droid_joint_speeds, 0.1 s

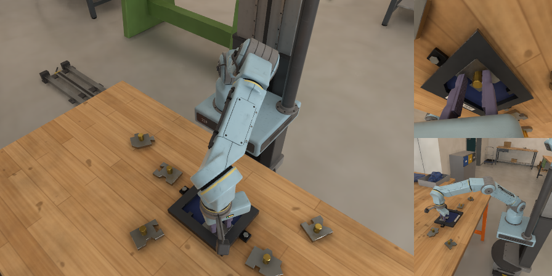R joints -47 51 -30 62 -2 86 113, 601 353 32, 0 0 -100, 88 -48 0, 26. Torso joints 404. Base. Camera 886 582 714, -52 -46 -72, -65 76 -1

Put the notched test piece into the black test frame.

[0.00, 0.00, -0.01, 0.00, 0.01, 0.00, 0.03, 0.63, 0.000, 0.000, 0.000, 0.00]
